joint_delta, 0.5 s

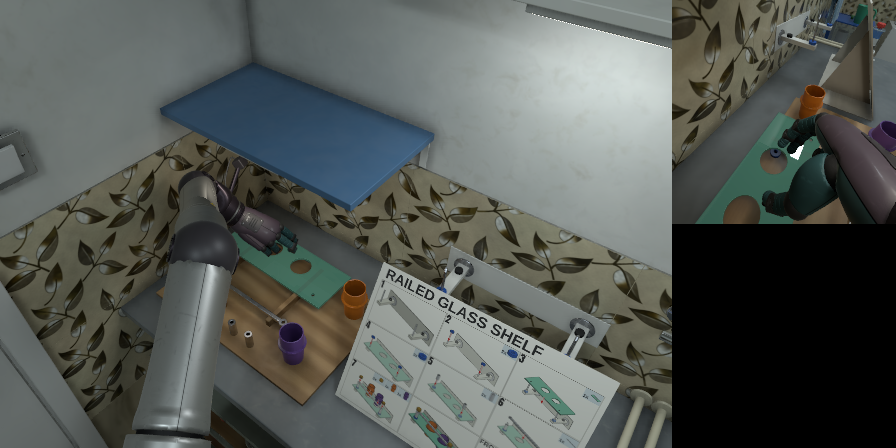R joints -33 68 26 47 -68 86 157, 648 338 977, 45 4 -89, 10 -100 0, 56, tips 15 12 124, 23 82 126, 6 82 125, -10 40 66, -22 39 59. Torso joints 741. Base. Camera 24 -288 1834, 59 44 -68, 60 -80 0

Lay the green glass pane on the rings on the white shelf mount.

R451655477256514558483501t500500500m500500500r500500500l500500500 B500500500
